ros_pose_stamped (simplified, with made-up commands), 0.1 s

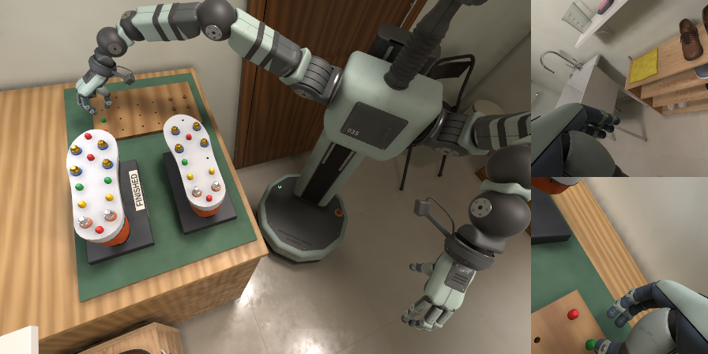R 360 -754 101, 0 0 -100, 84 -55 0, 24, tips 12 21 104, 20 57 105, 5 57 105, -8 34 55. L 545 135 249, 0 0 -100, -100 0 0, 81, tips 13 10 103, 18 -89 104, 3 -89 105, -11 -90 102. Base. Camera 750 -158 737, -53 -8 -84, -38 91 15
right_pose: {position: {x: 0.3600, y: -0.7537, z: 0.1008}, orientation: {x: -0.879, y: -0.476, z: 0.001, w: 0.001}}
right_gripper: {position: 0.0238}
right_thumb: {thumb_x: 0.0124, thumb_y: 0.0208, thumb_z: 0.1040}
right_index: {index_x: 0.0203, index_y: 0.0571, index_z: 0.1054}
right_middle: {middle_x: 0.0048, middle_y: 0.0574, middle_z: 0.1052}
right_ring: {ring_x: -0.0080, ring_y: 0.0340, ring_z: 0.0550}
left_pose: {position: {x: 0.5453, y: 0.1348, z: 0.2494}, orientation: {x: 0.707, y: -0.707, z: -0.001, w: 0.000}}
left_gripper: {position: 0.0806}
left_thumb: {thumb_x: 0.0126, thumb_y: 0.0103, thumb_z: 0.1033}
left_index: {index_x: 0.0178, index_y: -0.0890, index_z: 0.1043}
left_middle: {middle_x: 0.0033, middle_y: -0.0895, middle_z: 0.1053}
left_ring: {ring_x: -0.0106, ring_y: -0.0901, ring_z: 0.1021}
base: {forward: 0.0000, left: 0.0000, turn_left: 0.000}

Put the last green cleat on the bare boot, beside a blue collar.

right_pose: {position: {x: 0.3564, y: -0.7732, z: 0.0747}, orientation: {x: -0.883, y: -0.469, z: -0.002, w: -0.001}}
right_gripper: {position: 0.0240}
right_thumb: {thumb_x: 0.0123, thumb_y: 0.0210, thumb_z: 0.1040}
right_middle: {middle_x: 0.0048, middle_y: 0.0575, middle_z: 0.1052}
right_ring: {ring_x: -0.0080, ring_y: 0.0340, ring_z: 0.0551}
left_pose: {position: {x: 0.5453, y: 0.1351, z: 0.2494}, orientation: {x: 0.707, y: -0.707, z: 0.000, w: 0.000}}
base: {forward: -0.0001, left: 0.0000, turn_left: 0.000}
